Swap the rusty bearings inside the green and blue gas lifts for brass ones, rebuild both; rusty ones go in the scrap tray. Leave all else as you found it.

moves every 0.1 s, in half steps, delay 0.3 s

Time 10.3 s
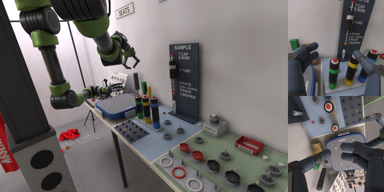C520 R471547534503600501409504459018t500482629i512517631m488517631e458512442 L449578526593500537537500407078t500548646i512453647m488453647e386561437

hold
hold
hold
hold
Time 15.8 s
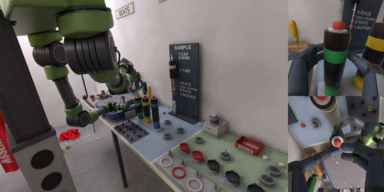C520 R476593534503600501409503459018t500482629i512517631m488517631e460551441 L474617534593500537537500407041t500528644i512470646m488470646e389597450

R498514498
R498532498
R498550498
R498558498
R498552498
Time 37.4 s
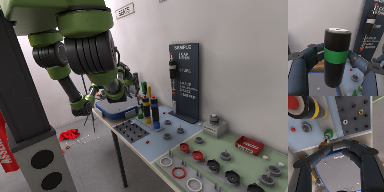C520 R469596528500600500409500459024t500479646i512520647m488520647e457559435 L450575563593500536536500407041t500529645i512471646m488471646e387591474

hold
R504504499
hold
hold
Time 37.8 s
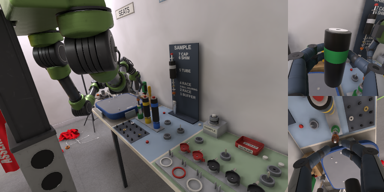C520 R475591534500600499409500460024t500479646i512520647m488520647e460550441 L450575563593500536536500407041t500529645i512471646m488471646e387591474

hold
hold
R499512496t500503499i500498499m500498499
R499528496t500506498i500495499m500496499
R499544494t500502500i500498500m500499500
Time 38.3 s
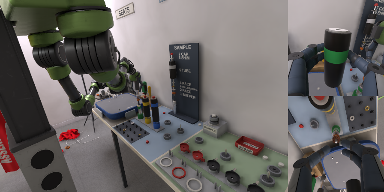C520 R475592534500600500409500460024t500479646i512520647m488520647e460550441 L450575563593500536536500407041t500529645i512471646m488471646e387591474

R499548494t500504499i500496499m500497499
R499544494t500498501i500501501m500501501
R499536496t500499501m500500501
R501522496t500498501
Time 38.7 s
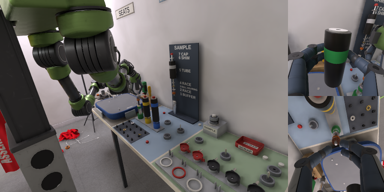C520 R475597534500600500409500460018t500482645i512517646m488518646e460550441 L450575563593500536536500407041t500529645i512471646m488471646e387591474

Ri500501500
hold
hold
hold
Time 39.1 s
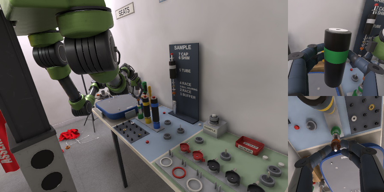C520 R475603534500600500409500460019t500482646i512517647m488518647e460551440 L450575563593500536536500407041t500529645i512471646m488471646e387591474

Rt500505500i500495500m500494500
hold
Rt500505500i500495500m500494500
Rt500505500i500494500m500494500
Rt500505500i500495500m500494500
R499498496t500506500i500494500m500494500
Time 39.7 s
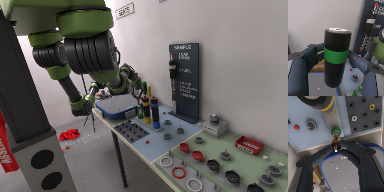C520 R475603534500600500408500460012t500485646i512515647m488514647e460552440 L450575563593500536536500407041t500529645i512471646m488471646e387591474

Rt500502499i500498499m500497499
Rt500506497i500495497m500494497
Rt500510495i500492496m500491495
Rt500511494i500491496m500490495
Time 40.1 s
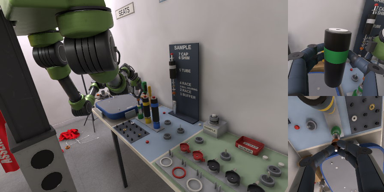C520 R475602534500600500409500460004t500489647i512510648m488510648e460551440 L450574563593500536536500407041t500529645i512471646m488471646e387591474

Rt500511495
hold
hold
R501494496
R501488496
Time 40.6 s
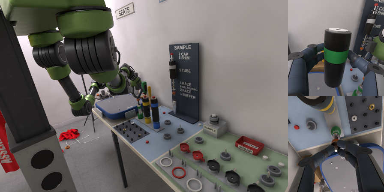C520 R475603534500600500409500460005t500488645i512510647m488510647e460551440 L450575563593500536536500407041t500529645i512471646m488471646e387591474

R501478496
R499464496
R499450496
R508444489
R527444477
R557454456500502500500
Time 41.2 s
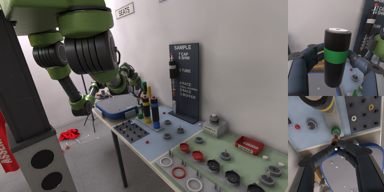C520 R475600534500600500408500460005t500488645i512510647m488510647e460551440 L450575563593500536536500407041t500529645i512471646m488471646e387591474

R588468434500506500500
R615480414502510498500
R631492403503514496500
R636500396503516496500
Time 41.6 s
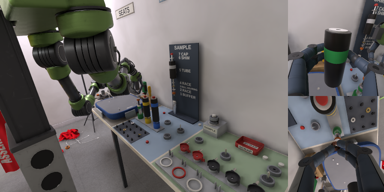C520 R478592532500600500408500460005t500488645i512510647m488510647e462553439 L450575563593500536536500407041t500529645i512471646m488471646e387591474

R639506395503518494500
R639512395505520495500 L498496498
R637516394505520495500
R637518392505522495500
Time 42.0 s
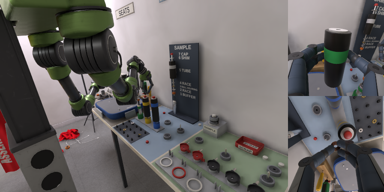C520 R498590518501600502406502466005t500488645i512510647m488510647e471564430 L450574563593500536536500407041t500529645i512471646m488471646e387591474

R637520392505524493500
R637522392505526493500
R635526394505526493500
R635528394505526493500
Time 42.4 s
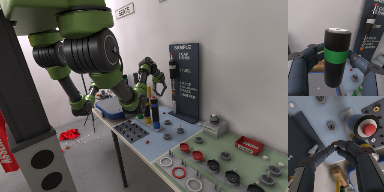C520 R521592502504600504403505476005t500488645i512510647m488510647e479573420 L450574563593500536536500407041t500529645i512471646m488471646e387591474

R633530392505526493500
R633532392505526493500
R633532392505526493500
R631534391505526493500
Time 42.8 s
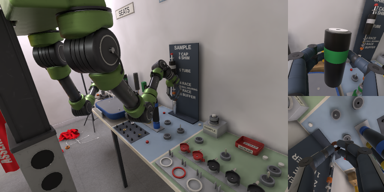C520 R543596486508599507401509491005t500488645i512510647m488510647e486579410 L450574563593500536536500407041t500529645i512471646m488471646e387591474

R631536391505526493500
R629540391505526493500
R629542391505524493500
R627544390505522493500
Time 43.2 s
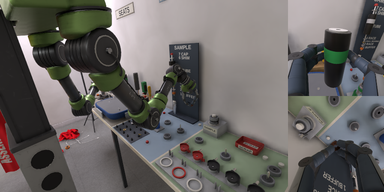C520 R565602469513599508401512506004t500488645i512510647m488510647e493582401 L450574563593500536536500407041t500529645i512471646m488471646e387591474

R627546390505522493500
R625550390505520495500
R624552390505518495500
R622556389505516495500
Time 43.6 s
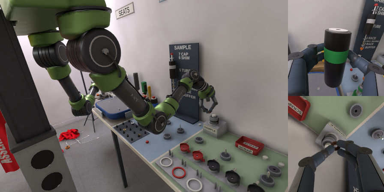C520 R586609452517598509403515519004t500488645i512510647m488510647e499582394 L450574563593500536536500407041t500529645i512471646m488471646e387591474

R620560389503512494500
R613566394503510496500
R601570402
R579568422
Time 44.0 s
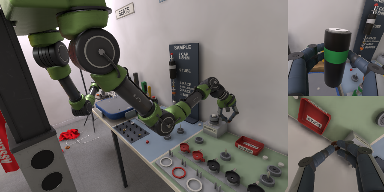C520 R606617435520597510406516530004t500488645i512510647m488510647e507581388 L450574563593500536536500407041t500529645i512471646m488471646e387591474

R552562445
R526546470
R509528485
hold
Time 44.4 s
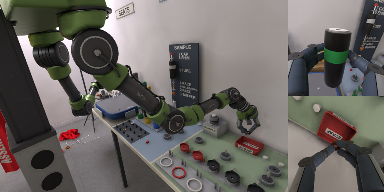C520 R622627421521597510408517534004t500488645i512510647m488510647e516576384 L450574563593500536536500407041t500529645i512471646m488471646e387591474

hold
hold
hold
hold
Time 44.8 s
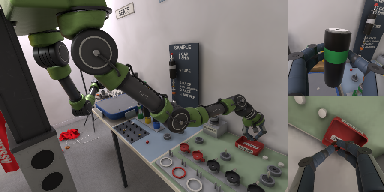C520 R627635416522597510408517534004t500488645i512510647m488510647e519574383 L450574563593500536536500407041t500529645i512471646m488471646e387591474

R498498500
R498498502
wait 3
R505508505501500496500
R512518511504500491500
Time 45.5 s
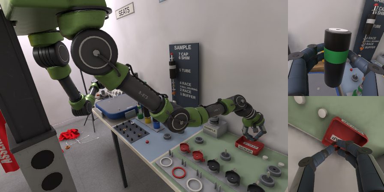C520 R627635416522597510408517534004t500488645i512510647m488510647e519574383 L450574563593500536536500407041t500529645i512471646m488471646e387591474

R515532515504500489500
R516542513504500489500
R508544510
R503542505
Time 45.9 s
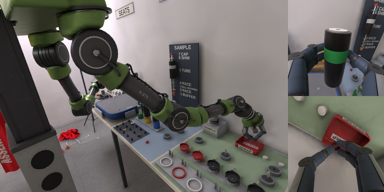C520 R628636417524597511408519534004t500488645i512510647m488510647e519574384 L450574562593500536536500407041t500529645i512471646m488471646e387591474

R500538502
R498534498
R498522498
R498510498
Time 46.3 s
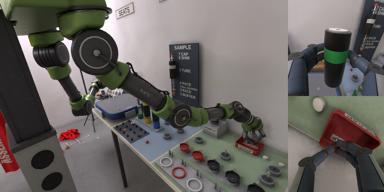C520 R630644419528595512409522535004t500488645i512510647m488510647e522571385 L450574563593500536536500407041t500529645i512471646m488471646e387591474

hold
hold
hold
hold
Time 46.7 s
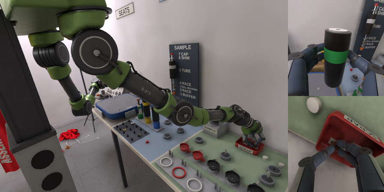C520 R631648419528595512409523535004t500488645i512510647m488510647e524569386 L450574563593500536536500407041t500529645i512471646m488471646e387591474

Rm500491496
R498500498t500507496i500495497m500495497
Rt500499499i500502499m500503499
Rt500493500i500507500m500508500
R496494497t500492500i500508500m500509500
R498488498t500494501i500508501
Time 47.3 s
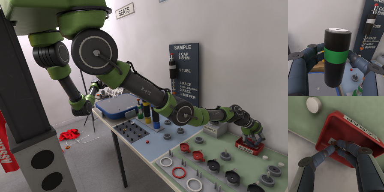C520 R631648419528595512409523535005t500488645i512510646m488510647e524569386 L450574563593500536536500407041t500529645i512471646m488471646e387591474

R496480497m500503500
R498472498i500501500
R496460497
R494448499
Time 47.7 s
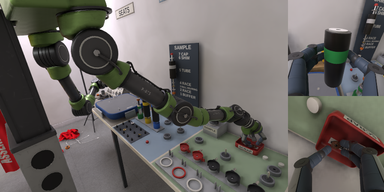C520 R631647419528595512409523535020t500481645i512518646m488518646e524569386 L450574563593500536536500407041t500529645i512471646m488471646e387591474

R477438504
R451436511500498500500
R410438521500492502500
R375446533498486502500
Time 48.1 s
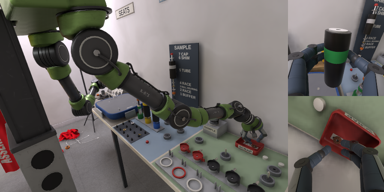C520 R630641419528595512409523535021t500481646i512518646m488518646e521572385 L450574563593500536536500407041t500529645i512471646m488471646e387591474

R350458540495478503500
R336468547493472503500
R331476550493468505500
R331482552493464505500
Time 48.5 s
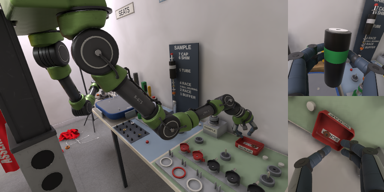C520 R616632423528595513407523530021t500481646i512518646m488518646e509581382 L450574563593500536536500407041t500529645i512471646m488471646e387591474

R332486555493462507500
R334488557491460506500
R334492559491458506500
R333494561491454506500
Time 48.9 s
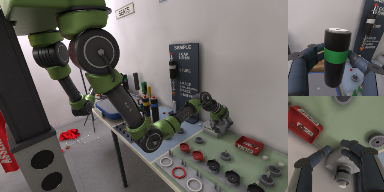C520 R593628430524596513404522516021t500481646i512518646m488518646e491591378 L450574563593500536536500407041t500529645i512471646m488471646e387591474

R335496561491454506500
R335498563491452506500
R336500566488452508500
R336502568488452508500
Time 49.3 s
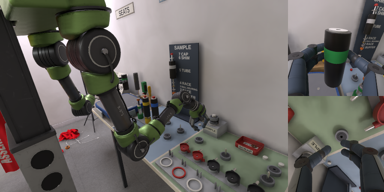C520 R563626441518598513403519489021t500481646i512518646m488518646e477595373 L450574563593500536536500407041t500529645i512471646m488471646e387591474

R338502568490452508500
R337504570491452506500
R337504572491452506500
R337506572491454506500
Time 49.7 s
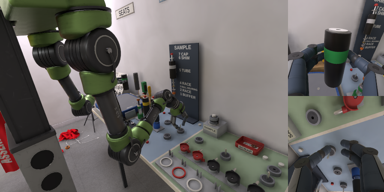C520 R536626451512599510408515463021t500481646i512518646m488518646e469596369 L450574563593500536536500407041t500529645i512471646m488471646e387591474

R339508574491456506500
R338508576491458506500
R340510579493460507500
R340510579493462507500
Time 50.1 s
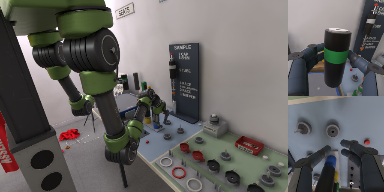C520 R510627462507600507421510440021t500481646i512518646m488518646e465597369 L450574563593500536536500407041t500529645i512471646m488471646e387591474

R340512579493466507500
R341514581493468505500
R343516583495474505500
R345520582497480504500
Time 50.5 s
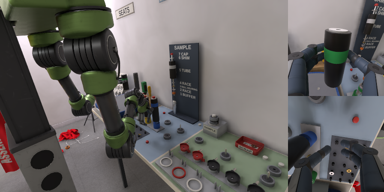C520 R485628475503600503436504424021t500481646i512518646m488518646e464596375 L450574563593500536536500407041t500529645i512471646m488471646e387591474

R357524576
R375528567
R409532549
R441532531
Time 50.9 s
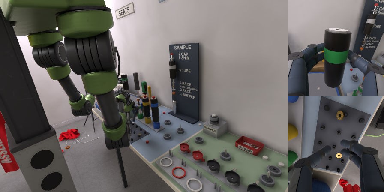C520 R459631488501600500447500415021t500481646i512518646m488518646e459593387 L450574563593500536536500407041t500529645i512471646m488471646e387591474

R471524515
hold
hold
hold
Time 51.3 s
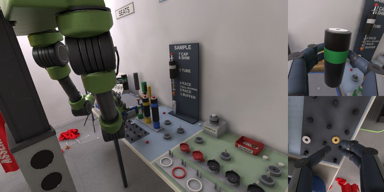C520 R445637496501600500448500415021t500481646i512518646m488518646e454589397 L450575563593500536536500407041t500529645i512471646m488471646e387591474

hold
R501514496500506500500t500501500
R503530494500510500500t500504498i500498499m500498499
R505544495500512500500t500502500i500498500m500498500
R505548495500510500500t500503499i500498500m500497500
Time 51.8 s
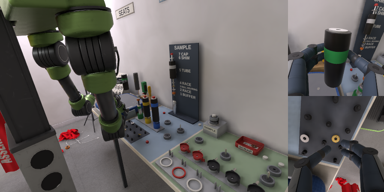C520 R444638497500600500448500415021t500481646i512518646m488518646e453589397 L450574563593500536536500407041t500529645i512471646m488471646e387591474

R503544494t500506498i500495499m500495499
R501536496t500499500i500500501m500500501
R499524496t500497501m500501500
Ri500502501
